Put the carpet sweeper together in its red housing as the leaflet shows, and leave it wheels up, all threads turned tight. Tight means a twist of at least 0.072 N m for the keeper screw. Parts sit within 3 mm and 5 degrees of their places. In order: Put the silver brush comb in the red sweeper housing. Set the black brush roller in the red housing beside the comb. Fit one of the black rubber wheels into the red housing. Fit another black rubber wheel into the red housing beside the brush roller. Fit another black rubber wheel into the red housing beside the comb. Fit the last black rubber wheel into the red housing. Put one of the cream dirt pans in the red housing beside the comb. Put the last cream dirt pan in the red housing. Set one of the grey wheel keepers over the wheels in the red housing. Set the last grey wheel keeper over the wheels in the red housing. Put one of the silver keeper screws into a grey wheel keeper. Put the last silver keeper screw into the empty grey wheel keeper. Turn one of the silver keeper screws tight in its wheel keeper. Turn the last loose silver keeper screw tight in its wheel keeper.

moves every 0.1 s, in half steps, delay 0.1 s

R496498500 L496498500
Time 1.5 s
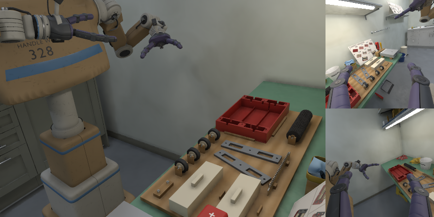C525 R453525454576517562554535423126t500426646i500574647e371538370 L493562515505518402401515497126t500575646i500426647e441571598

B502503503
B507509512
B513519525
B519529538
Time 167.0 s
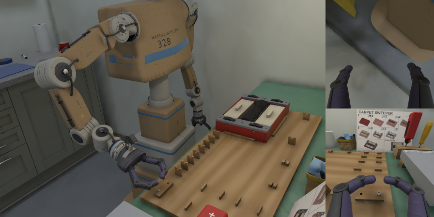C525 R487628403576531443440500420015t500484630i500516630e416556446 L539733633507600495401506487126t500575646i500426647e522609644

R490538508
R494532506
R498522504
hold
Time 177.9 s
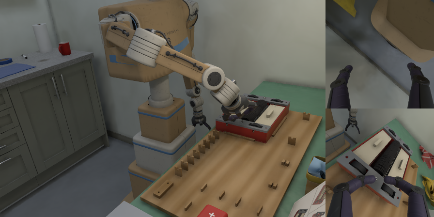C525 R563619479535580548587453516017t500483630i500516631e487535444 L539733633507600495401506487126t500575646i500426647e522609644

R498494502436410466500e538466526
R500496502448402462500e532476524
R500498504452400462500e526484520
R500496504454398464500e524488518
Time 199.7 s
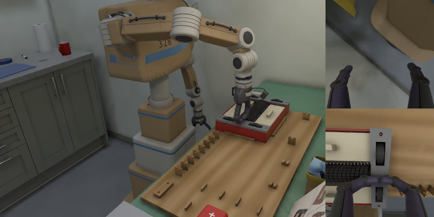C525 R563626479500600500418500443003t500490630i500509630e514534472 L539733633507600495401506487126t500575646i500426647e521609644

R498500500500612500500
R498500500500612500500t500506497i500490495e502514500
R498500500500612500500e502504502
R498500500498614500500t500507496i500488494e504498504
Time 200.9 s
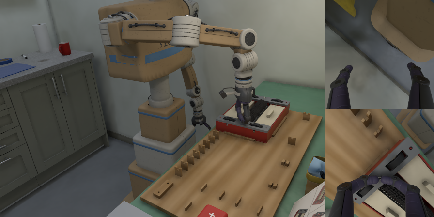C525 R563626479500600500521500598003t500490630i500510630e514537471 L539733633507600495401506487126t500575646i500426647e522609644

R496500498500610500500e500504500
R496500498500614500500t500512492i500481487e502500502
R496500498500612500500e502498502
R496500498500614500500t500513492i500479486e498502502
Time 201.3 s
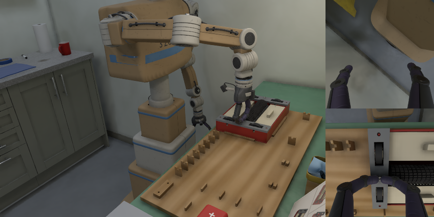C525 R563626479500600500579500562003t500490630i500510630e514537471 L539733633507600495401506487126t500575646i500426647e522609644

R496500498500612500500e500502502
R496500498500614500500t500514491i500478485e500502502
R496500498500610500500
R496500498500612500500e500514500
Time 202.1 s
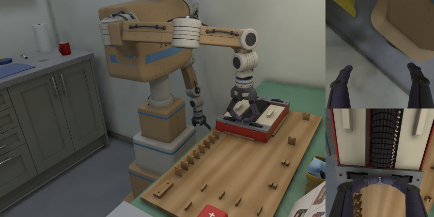C525 R563626479500600500580500441003t500490630i500510631e514539471 L539733633507600495401506487126t500575646i500426647e522609644

Rt500510493i500482489
Rt500504498i500493497
Rt500499500i500501500
Rt500497500i500503500
Rt500495500i500505500
hold
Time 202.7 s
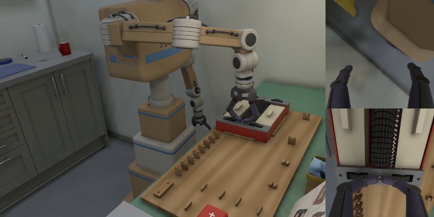C525 R563627479500600500581500441008t500488630i500512630e514539471 L539733633507600495401506487126t500575646i500426647e521609644

Rt500497500
hold
R498496500500492500500
R498496500500456500500
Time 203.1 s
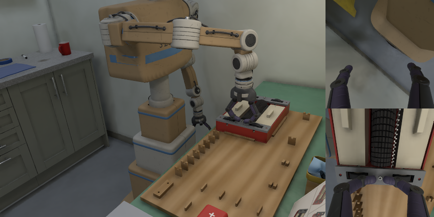C525 R563627479499600500583501445013t500485630i500515631e514539471 L539733633507600495401506487126t500575646i500426647e521609644

R498496500500416498500
R496498500500392498500
R496496500500388500500e504476506
R496498500500388500500
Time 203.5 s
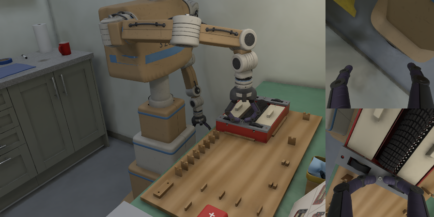C525 R563627479500600500599500515013t500485630i500515631e514536471 L539733633507600495401506487126t500575646i500426647e521609644

R498496500500388500500
R498498500500388500500
R496498500500390500500
R496498500500388500500
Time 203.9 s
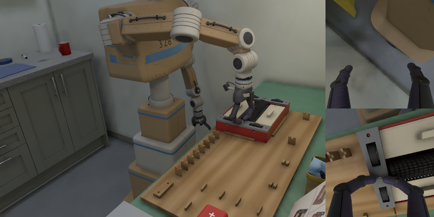C525 R563627479500600500559500581013t500485630i500514630e514532472 L539733633507600495401506487126t500575646i500426647e521609645

R496498500500388500500e502492506
R498498500500388500500e502500500
R496498500500388500500
R496498500500388500500e502500502
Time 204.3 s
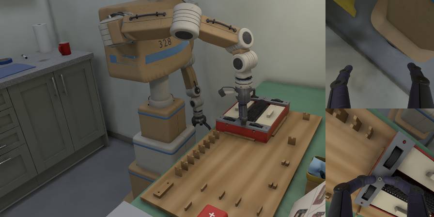C525 R563627479500600500494500600013t500485630i500514630e514530473 L539733633507600495401506487126t500575646i500426647e521609645

R498496500500388500500e502504502
R498498500500390500500e502504500
R496498500500390500500e500506498
R498496500500390500500 Le500500498
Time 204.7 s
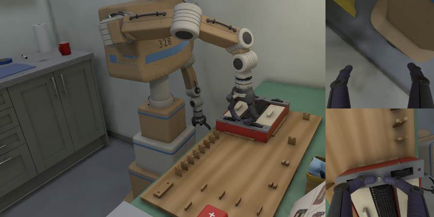C525 R563627479500600500424500565013t500485630i500514630e514530473 L539733633507600495401506487126t500575646i500426647e521609645

R496498500500390500500e502498504
R498496500500390498500e500498502
R496500500500388500500e500506496
R498498500500388500500
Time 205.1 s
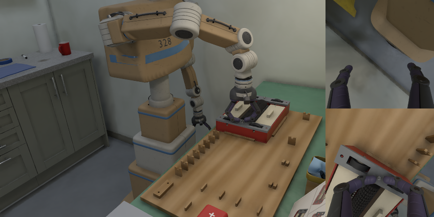C525 R563627479500600500400500493013t500485630i500515630e514530473 L539733633507600495401506487126t500575646i500426647e521609644

R496498500500388500500e502500504
R498496500500386500500e502504498
R496498498500388500500e500506498
R496498500500388500500e500504500
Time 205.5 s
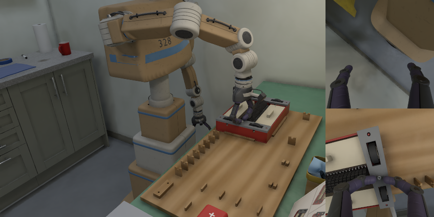C525 R563627479500600500435500424013t500485629i500515630e515530473 L539733633507600495401506487126t500575646i500426647e522608644

R496498500500388500500
R498498502500388500500
R498498500500394500500
R498496500502434500500
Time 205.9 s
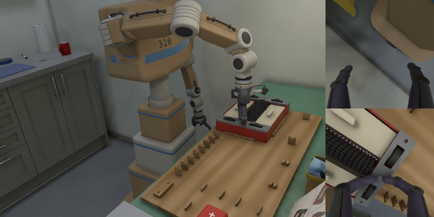C525 R563627479500600499514499401013t500485630i500515630e515527475 L539733633507600495401506487126t500575646i500426647e521609644

R496498500502474500500
hold
hold
Rt500506500i500495500
hold
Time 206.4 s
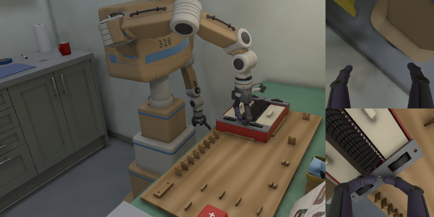C525 R563627479500600500518500402013t500485630i500514630e515527475 L539733633507600495401506487126t500575646i500426647e521609644

Ri500495500
Rt500503500i500498500
Rt500501499i500496498
Rt500501498i500495497
R498498500500506500500t500502498i500494497
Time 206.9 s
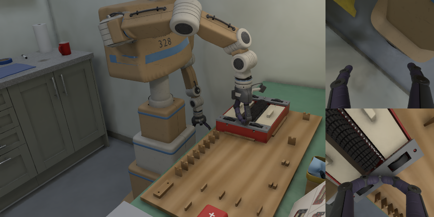C525 R563627479500600500518500402004t500490629i500511631e515527475 L539733633507600495401506487126t500575646i500426647e521609644

R498498500500542500500
R498498500500582500500
R498498500500606500500i500494497
R498498500498614500500t500503499i500493497
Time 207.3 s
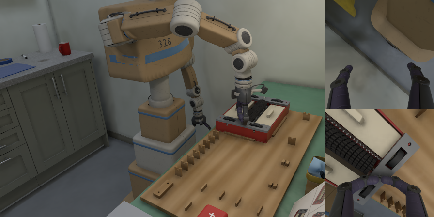C525 R563627479500600500481500402003t500490629i500510630e514530473 L539733633507600495401506487126t500575646i500426647e521609644

R498498500498612500500t500504498i500493496
R496500500500610500500
R496500498500612500500t500505497i500491495
R496500498500610500500
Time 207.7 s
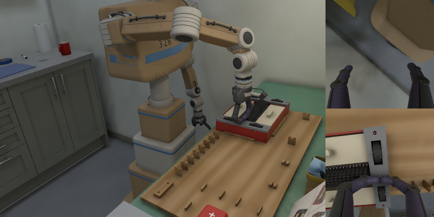C525 R563627479500600500412500453003t500490629i500509630e514534472 L539733633507600495401506487126t500575646i500426647e521609644

R496500498500610500500t500507496i500490494
R496500498500610500500e498514500
R494500498500612500500t500508496i500489493e500504500
R494500498498612500500e502500502 Le502500500
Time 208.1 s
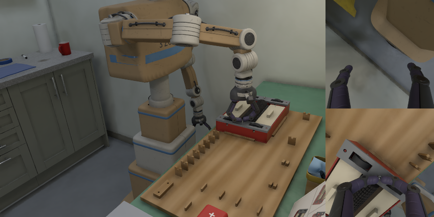C525 R563627479500600500402500519003t500490629i500509630e514537471 L539733633507600495401506487126t500575646i500426647e522608644

R494500498500612500500t500509495i500487492
R494500498500610500500e504504500
R494500498500612500500i500485491e500496504
R494500498500610502500t500510494i500485490
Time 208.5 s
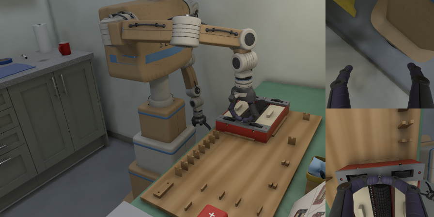C525 R563627479500600500453501588003t500490630i500509630e514537471 L539733633507600495401506487126t500575646i500426647e522609644

R494500500502612500500e502502502
R494500500500610500500t500511493i500483489 Le500502500
R494500500500612500500e500498502
R494500500500612500500t500512492i500481487
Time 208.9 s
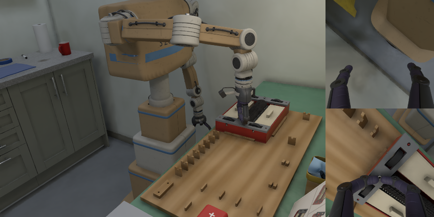C525 R563627479500600500520500598003t500490630i500510630e514537471 L539733633507600495401506487126t500575646i500426647e522609644

R494500500500610500500e502496502
R496500502502608500500t500513491i500480486
R496500502500608500500e504502504
R496500502500610500500t500514491i500478485e504498504
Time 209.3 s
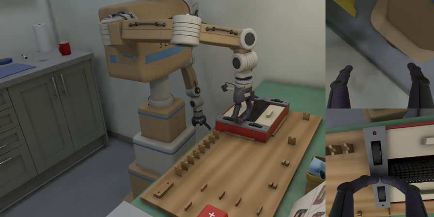C525 R563627479500600500583500555003t500490630i500510631e514538471 L539733633507600495401506487126t500575646i500426647e521609644

R496500502500612500500e500496504
R496500502500612500500
R498500502500612498500e498504500
R498502502500604498500
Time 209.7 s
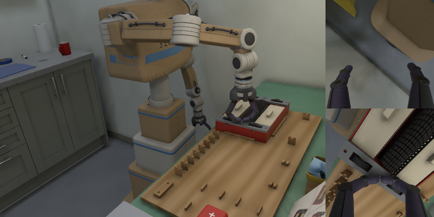C525 R563627479499600500598501479003t500490630i500510631e514538471 L539733633507600495401506487126t500575646i500426647e521609644

R498502502500566498500
hold
hold
hold
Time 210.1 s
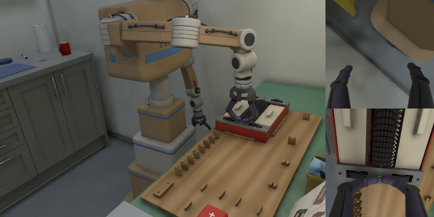C525 R563627479500600499582500443003t500490630i500509631e513538470 L539733633507600495401506487126t500575646i500426647e522609644

Rt500507496i500488493
Rt500499500i500499500
Rt500498500i500502500
Rt500496500i500505500
Rt500495500i500507500
R498498502500500500500t500495500i500505500
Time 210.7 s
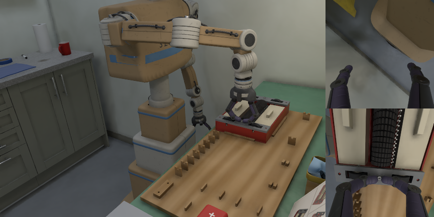C525 R563627479500600500582500443010t500486630i500513631e514539470 L539733633507600495401506487126t500575646i500426647e522609644

Rt500498500i500502500
hold
R496496500500476500500
R498498500500434500500e502484506
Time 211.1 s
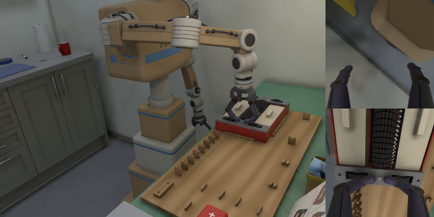C525 R563627479500600500588500453014t500484630i500515631e514538471 L539733633507600495401506487126t500575646i500426647e522609644

R498498500500402500500
R498496500500390500500
R498496500502388500500
R498498500502390500500
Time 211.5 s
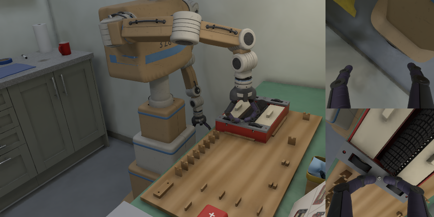C525 R563627479500600500596500528014t500484630i500515631e514534472 L539733633507600495401506487126t500575646i500426647e521609645

R498498500500390500500e504478512
R496498500500390500500 Le504500496
R496498500500390500500e502492504
R496500502500388500500
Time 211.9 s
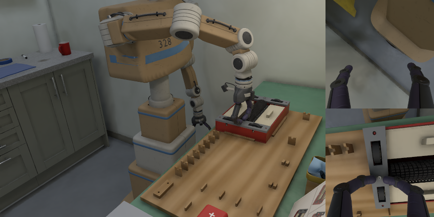C525 R563627479500600500548500588013t500484630i500514630e514530473 L539733633507600495401506487126t500575646i500426647e521609644

R496500500500388500500e502502504
R496500500500390500500e502504504
R498498500500390500500e502506500 Le500500500
R498498500500388500500e502506502
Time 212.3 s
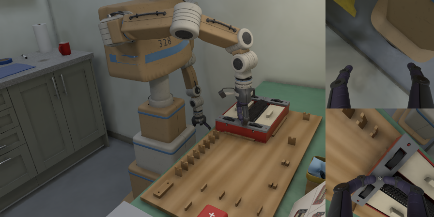C525 R563627479500600500472500596014t500484630i500515631e514530473 L539733633507600495401506487126t500575646i500426647e522608644

R498496500500390500500e502502500
R498496500500388500500e502500500
R498498500500388500500e500502502 Le502500496
R498498500500390500500
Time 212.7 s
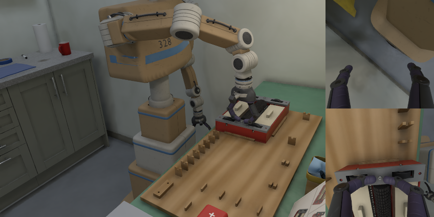C525 R563627479499600500417499556014t500484630i500515631e515531473 L539733633507600495401506487126t500575646i500426647e521609645

R498498500500386498500e500500500
R496498500500386498500e498502496
R496498498500390500500e500506496
R498496500500388500500e502502502 Le504500496
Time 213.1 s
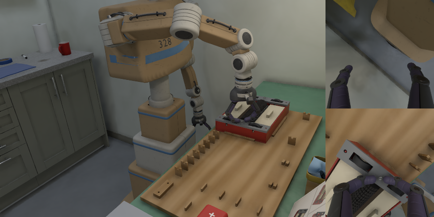C525 R563627479500600500402500480014t500484630i500515631e514530473 L539733633507600495401506487126t500575646i500426647e521609645

R498496500500390500500e502502502
R498498500500388500500
R496498500500388500500e502498504
R496500502500388500500e502504502
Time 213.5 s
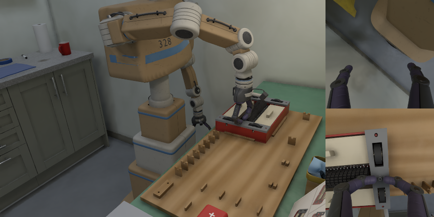C525 R563627479500600500454500411013t500485629i500515631e515529474 L539733633507600495401506487126t500575646i500426647e521609644

R496500500500388500500
R498500500500390500500t500499501
R498498500500412500500
R498496500500454500500
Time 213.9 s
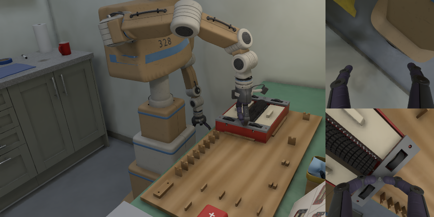C525 R563627479499600500519500402014t500484630i500515631e515527475 L539733633507600495401506487126t500575646i500426647e522609644

hold
hold
R496498498
Rt500505500i500495500
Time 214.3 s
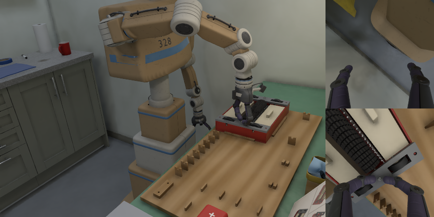C525 R563627479499600500521500402014t500484630i500515631e515527475 L539733633507600495401506487126t500575646i500426647e522609644

hold
Rt500505500i500495500
Rt500504500i500495500
Rt500498500i500497500
Rt500502498i500495497
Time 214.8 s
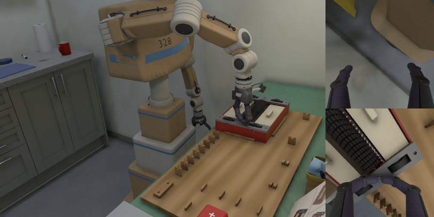C525 R563627479499600500521500402004t500489631i500510632e515527475 L539733633507600495401506487126t500575646i500426647e522609644

R498498500500524498500t500502497i500495496
R498498500500566498500t500504498i500494497
R496498502500598500500
R496498502500610500500t500504499i500494497
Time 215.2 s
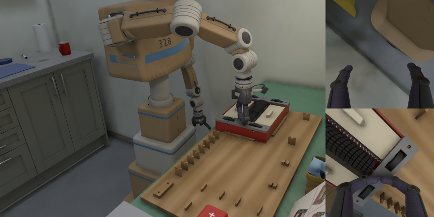C525 R563627479500600500483500401003t500489629i500509631e515529474 L539733633507600495401506487126t500575646i500426647e522609644

R496500502500612500500t500504498i500493496
R496500502500610500500i500492496
R498500502500612500500t500504498i500491495
R498500502500612500500t500505497i500490494
